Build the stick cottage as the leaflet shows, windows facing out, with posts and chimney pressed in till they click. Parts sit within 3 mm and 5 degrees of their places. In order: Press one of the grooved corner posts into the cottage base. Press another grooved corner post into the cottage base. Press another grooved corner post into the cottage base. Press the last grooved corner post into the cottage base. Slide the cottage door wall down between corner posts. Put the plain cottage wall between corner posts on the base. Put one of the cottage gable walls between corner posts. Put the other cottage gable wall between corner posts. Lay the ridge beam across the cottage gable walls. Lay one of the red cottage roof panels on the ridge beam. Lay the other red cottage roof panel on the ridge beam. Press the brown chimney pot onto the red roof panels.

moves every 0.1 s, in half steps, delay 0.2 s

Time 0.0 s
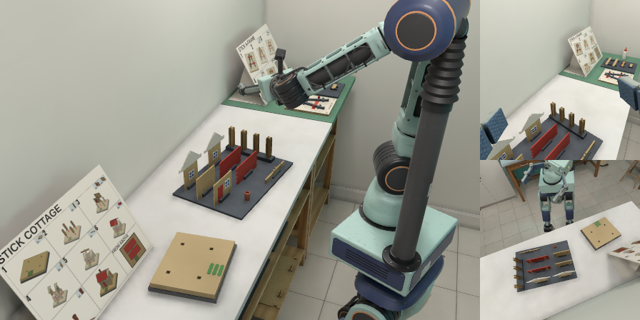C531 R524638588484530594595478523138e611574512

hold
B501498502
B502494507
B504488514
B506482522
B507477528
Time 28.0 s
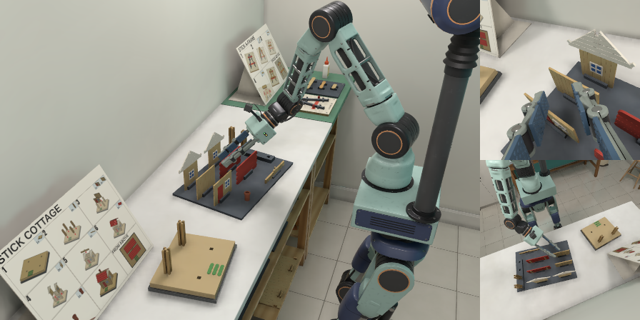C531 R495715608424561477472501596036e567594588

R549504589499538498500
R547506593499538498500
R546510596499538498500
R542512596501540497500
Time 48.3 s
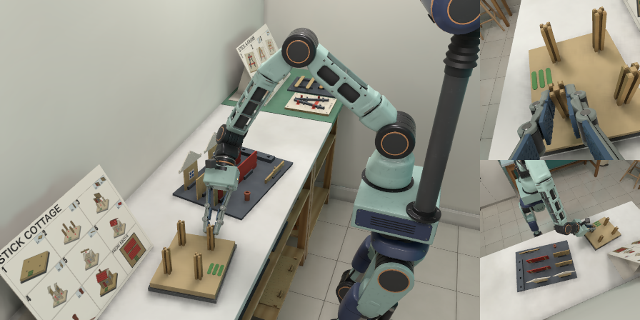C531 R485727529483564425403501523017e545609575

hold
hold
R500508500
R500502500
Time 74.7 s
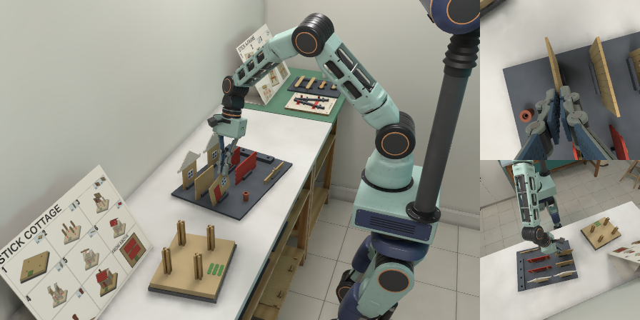C531 R491722598485595473414501551003e553599574

R500496500
R500496500502500499500
hold
R500496500502498499500
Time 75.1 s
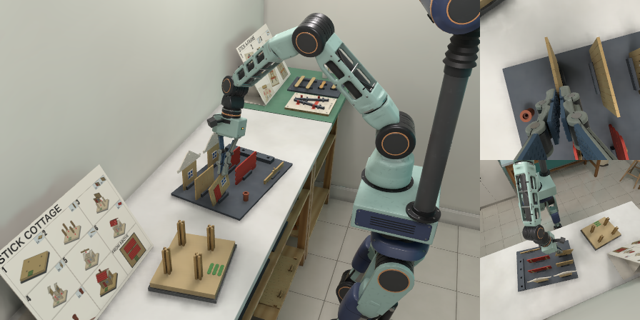C531 R491722598486595474414502551003e553599573

hold
R499496498502500499500
R501496497502500499500
hold
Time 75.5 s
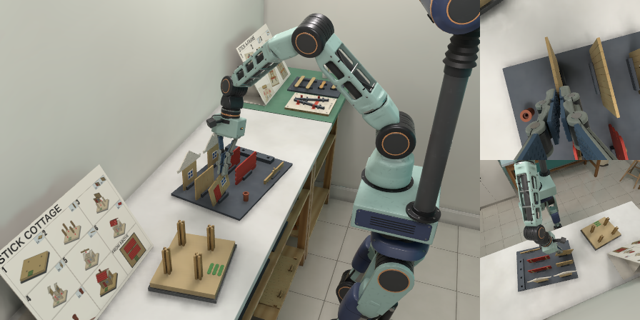C531 R491722598487596475414502551003e553599572

R500494500502500499500
R500494500
R500496500502500499500
R502496499
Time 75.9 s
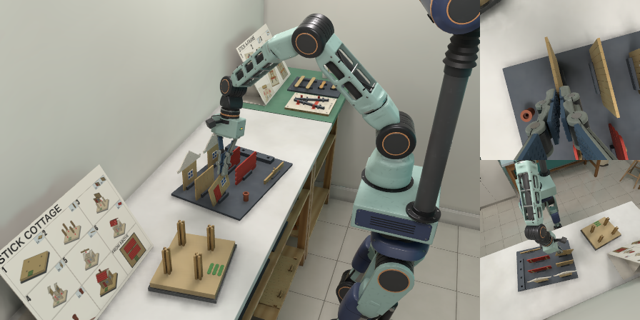C531 R490722598488596476414502551003e553599571

R502494499502498499500
R500494500
R500496500502500499500
hold
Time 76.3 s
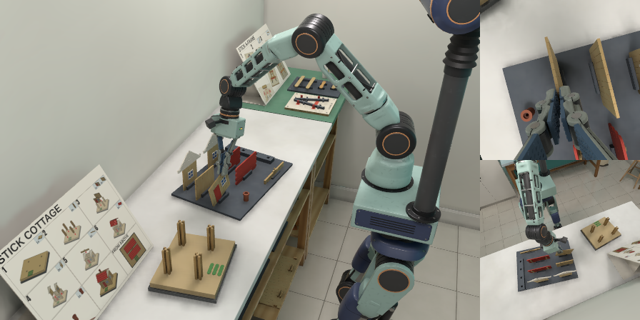C531 R491721597488597477414502551003e553599571

hold
hold
R500496500
R500496500503500501500
R499494498
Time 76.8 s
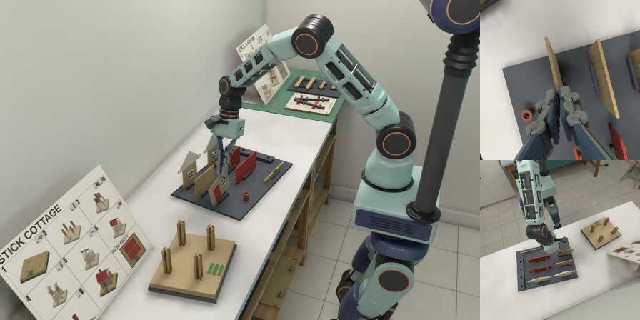C531 R491722597489597477414502551003e552599570

R499494498502500499500
R499494498503500498500
hold
R500496500502498499500
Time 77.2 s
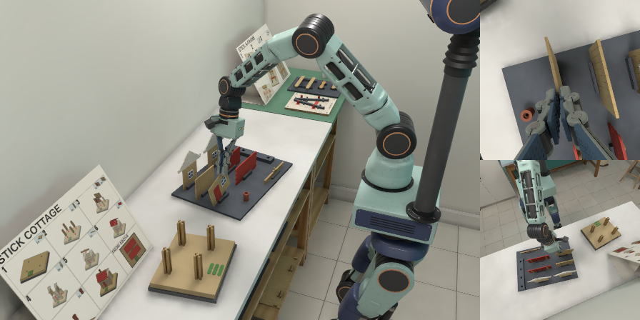C531 R490721597489597478414502551003e552599569

R500496500502498499500
R499496498503500498500
hold
R500494500502500499500
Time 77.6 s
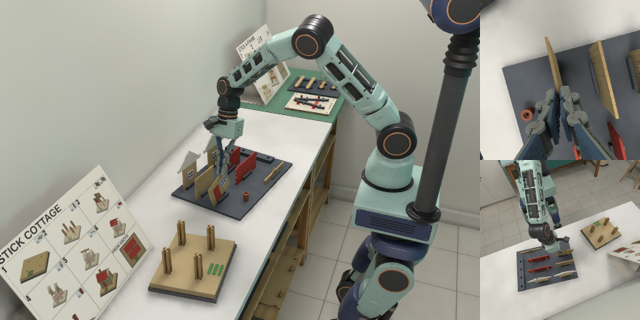C531 R490721597490598480414502551003e552599568

R500494500503500498500
R499494498
hold
R501496497502498499500
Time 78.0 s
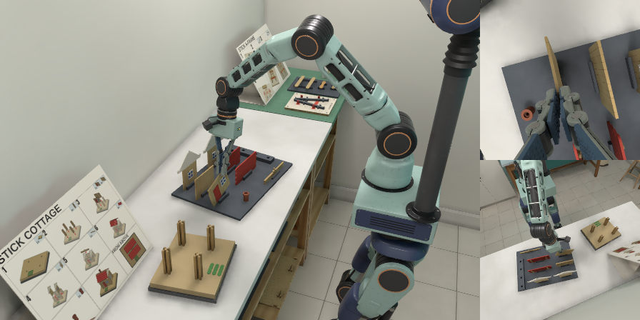C531 R490721596491598482414502551003e552599567

R501496497503498498500
hold
R499494498502500499500
R499494498502500499500
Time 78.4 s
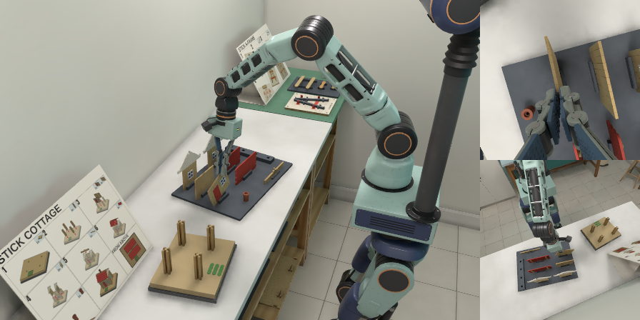C531 R490721596492598483414502551003e552599566

R499494498503500498500
hold
hold
R500496500
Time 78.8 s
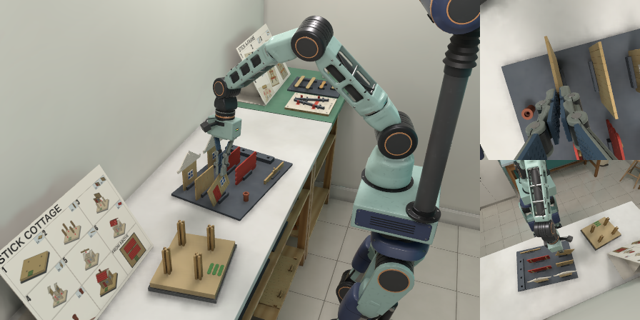C531 R489721596493599485414502551003e551599565

hold
hold
R500496500503500501500
R499496498
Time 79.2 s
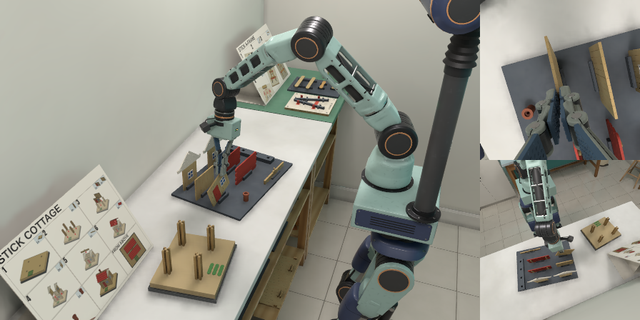C531 R489721596494599486414502551003e551599564

R501494497503498498500
hold
R499496498502500499500
R499496498502500499500
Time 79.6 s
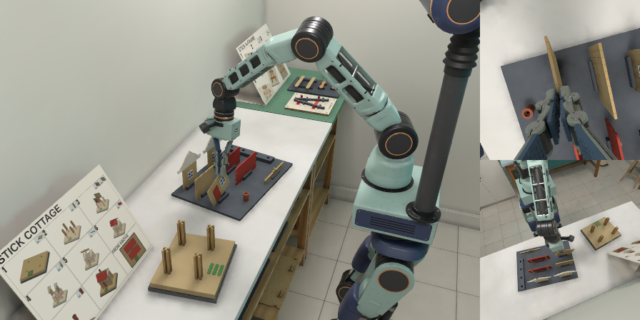C531 R489720595495599487414502551003e551599563

hold
R499494498502500499500
R499494498503500498500
hold
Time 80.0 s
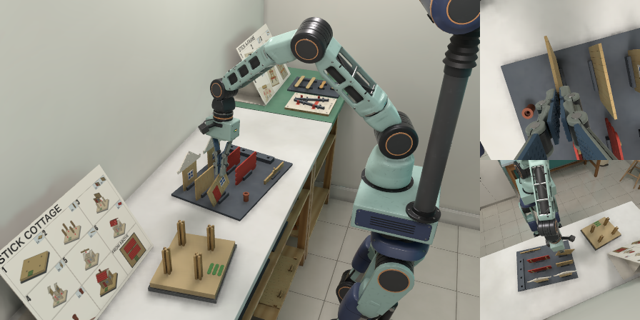C531 R489720595495599488414502551003e551599562

hold
R499496498502500499500
R499496498503500498500
hold
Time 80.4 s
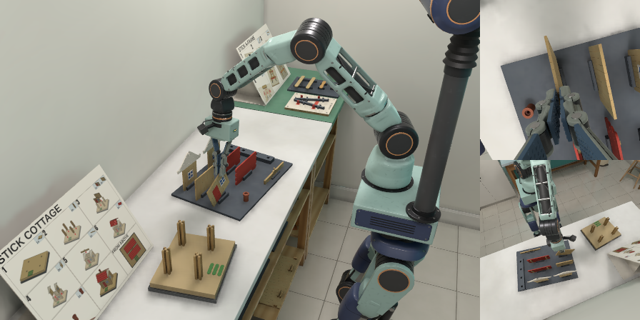C531 R489720595496599490414502551003e550599561

R501494497503498501500
R501494497503498498500
R499494498503500498500
R499496498
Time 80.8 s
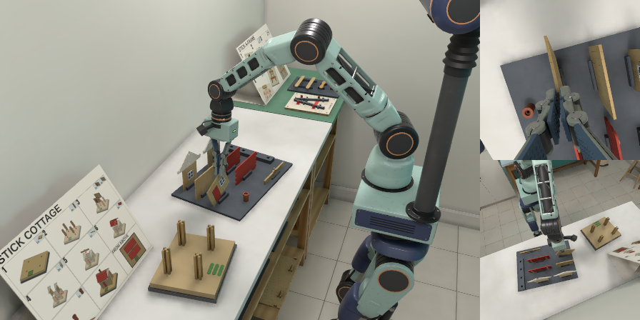C531 R489720594497600492414501551003e550599560

hold
hold
R500480500
R501464497
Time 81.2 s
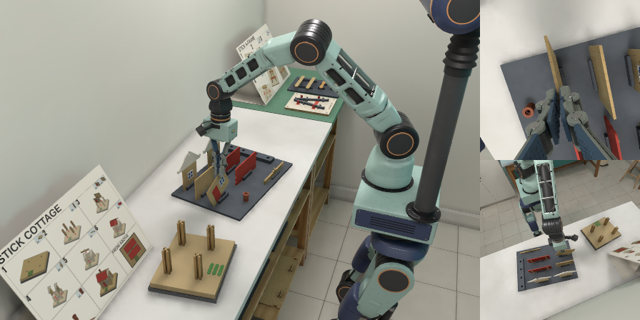C531 R488720594498600493414502551003e550599559

R498460480495496503500
R496466458490492506500
R491470435484488508500e521482492
R489466416480486510500e525480492
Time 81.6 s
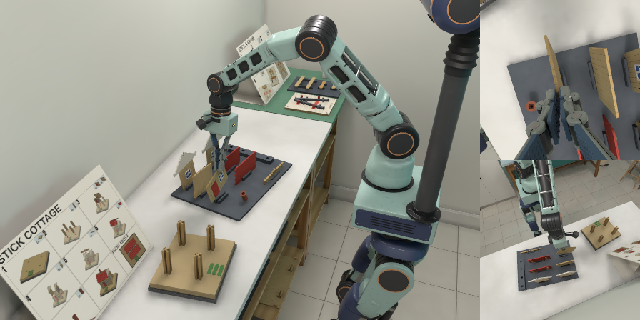C531 R488713591496599491413501550003e553597559

R485460406480486510500
R486456403478486511500
R487454405479486508500
R487452405481488507500
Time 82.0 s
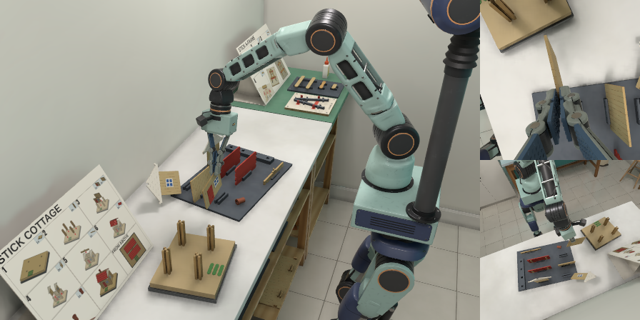C531 R485705573491597476409501540003e559592557

R488454402484488508500
R490460403485488507500
R494478401486490504500
R496494397488492503500
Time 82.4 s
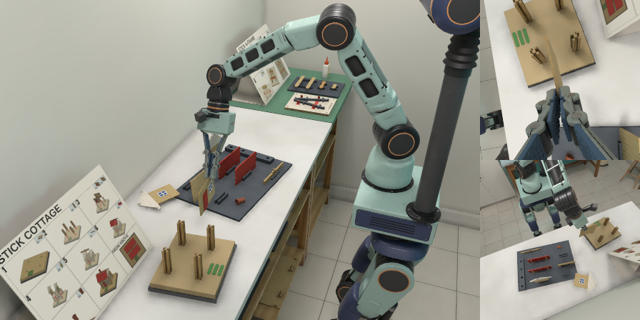C531 R483695549488592462405500531003e565588554

R498510396489492502500
R499518405492494502500
R499520428494496501500
R499518452496496500500
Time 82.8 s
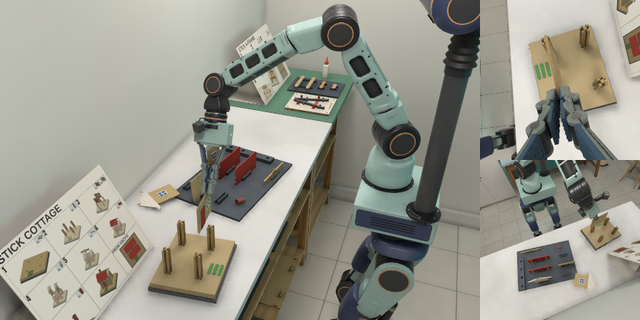C531 R483695530490589455403501525003e565587551

R500512477
R499504494
hold
hold
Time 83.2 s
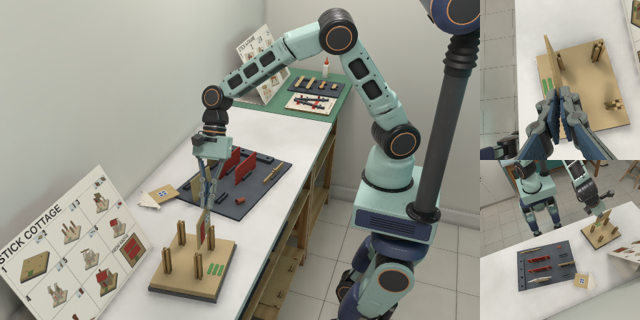C531 R483699521490588453403502523003e563589549

R500510500
R500518500502502499500
R498520501
R498516501
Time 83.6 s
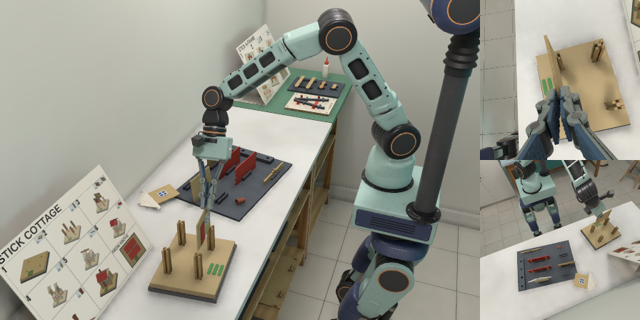C531 R483700521490588453403502523003e563589549

R500524500
R500536500
R500546500
R500550500
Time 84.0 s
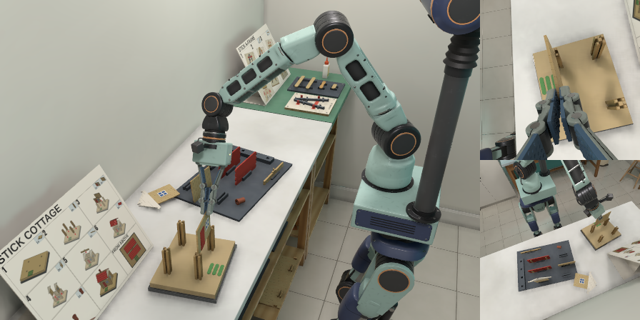C531 R483705521490588454403502524003e561591548

R500554500
R500554500
R500546500
R500538500
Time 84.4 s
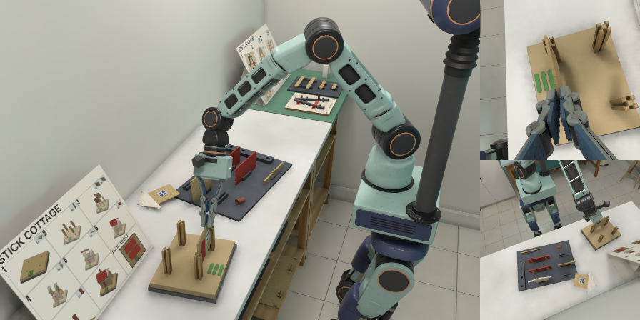C531 R483716521490588454403502524003e556595549

R500520500
R500506500
hold
hold
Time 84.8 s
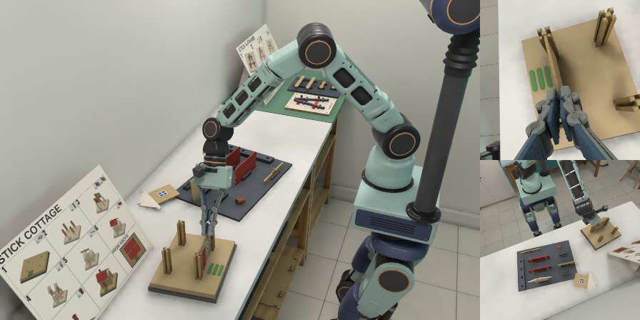C531 R483722521490588454403502524003e552598549

R500502500500500500512
hold
hold
hold
hold
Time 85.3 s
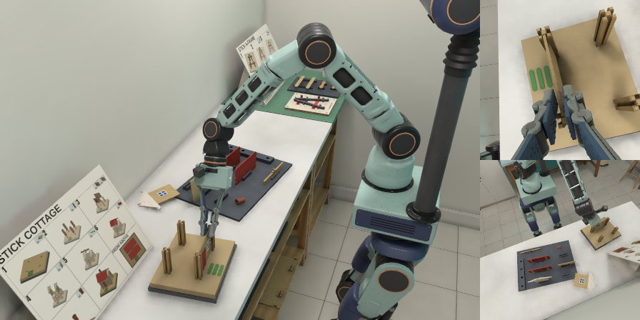C531 R483723521490588454403502524016e551598550

hold
R502480511e511490495
R506460522
R507458526
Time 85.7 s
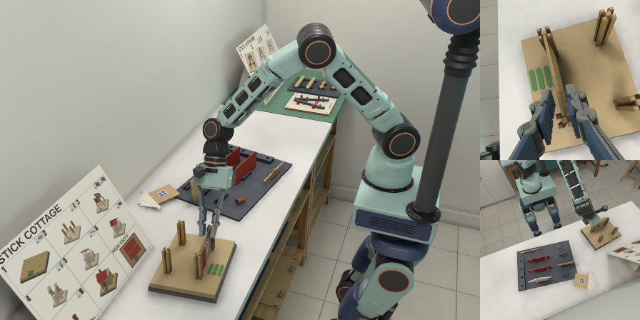C531 R483723521490588454403502524018e552598550

R503468531
R497478546497500499500
R494482564497502499503
R493484584495504499500
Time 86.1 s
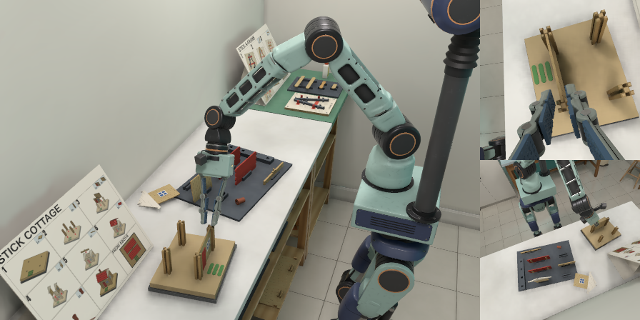C531 R484715527490588454403502524018e556594550

R493482596493504500500
R492482603493506500500
R494484602493506500503
R496494598491508501500
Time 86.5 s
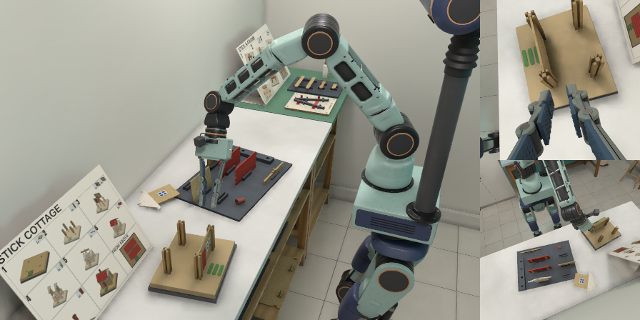C531 R482711543489586450404503526021e555595558

R497506600489510502500
R497516603487510501500
R496520601487510501500
R495524599487512501500
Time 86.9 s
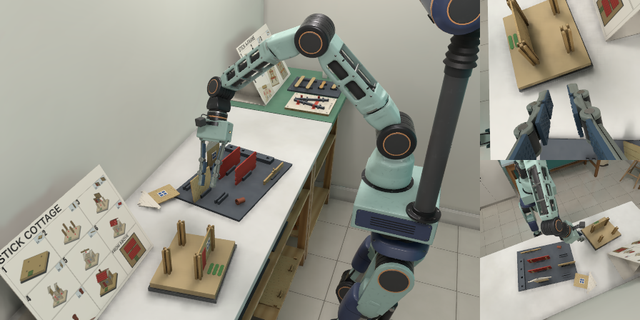C531 R480709566485583445405504532024e553599570

R495526599485514502500
R494526597483514503500
R492528598483514503500
R491528592483516503500
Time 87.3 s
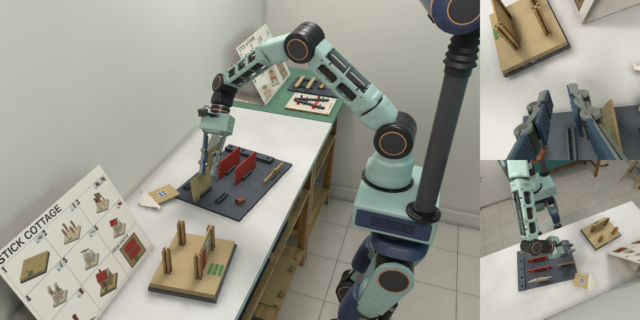C531 R479714587480576438408508539024e548609585

R493528584484516505500
R494524567486512504500
R494520544490508503500
R494512520497506502500
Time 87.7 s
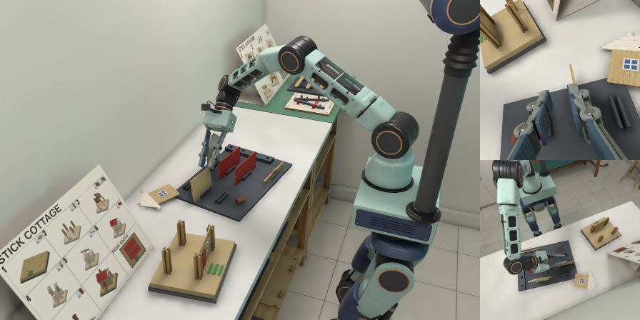C531 R477720607472567431413512548024e547624602

hold
hold
R500500500500500500500
hold
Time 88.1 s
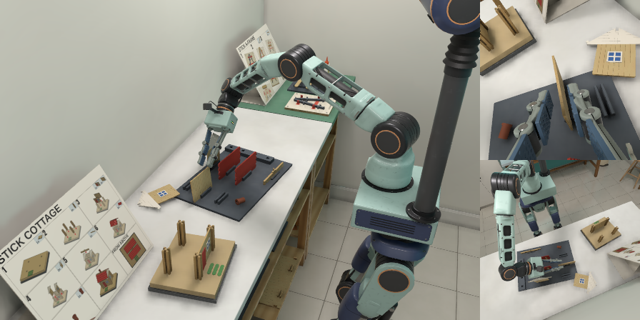C531 R476723613468564430415513551024e548631607

hold
R496512486e489502490
R489522474
R486526469
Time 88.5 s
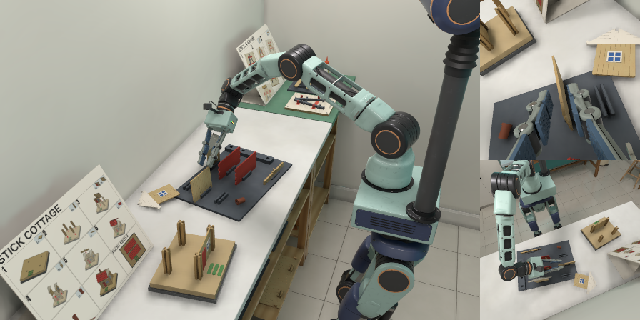C531 R476723613468564430415513550024e548631607

R486524473
R490522476
R489520478
R493512488
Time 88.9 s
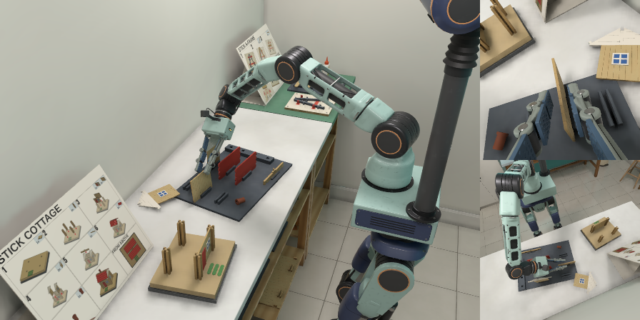C531 R473727607468564430415513550024e545632604

hold
hold
R500498500500502500476
hold
